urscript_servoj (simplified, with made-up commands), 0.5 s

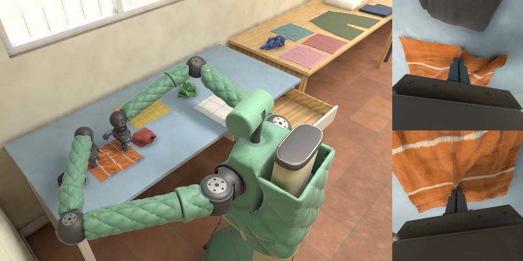R joints 108 8 -110 92 -72 73 -8, 734 181 815, 0 0 -100, 100 -8 0, 2. L joints 93 59 -92 104 92 -90 -55, 771 363 816, 0 -1 -100, 99 -17 0, 2. Torso joints 460. Base. Camera -353 895 2031, 48 -58 -66, -78 -63 -1
right: servoj([1.8891, 0.1407, -1.9212, 1.5988, -1.2550, 1.2721, -0.1391])
right: rq_move(251)
left: servoj([1.6258, 1.0272, -1.5987, 1.8117, 1.5975, -1.5754, -0.9579])
left: rq_move(251)
set_torso([0.460])
set_base([0.000, 0.000, 0.0000])

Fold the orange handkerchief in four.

right: servoj([1.9413, 0.1541, -1.8779, 1.5918, -1.2017, 1.3333, -0.1075])
right: rq_move(252)
left: servoj([1.6805, 1.0252, -1.5598, 1.8017, 1.6408, -1.6504, -0.9301])
left: rq_move(255)
set_torso([0.459])
set_base([0.000, 0.000, 0.0002])
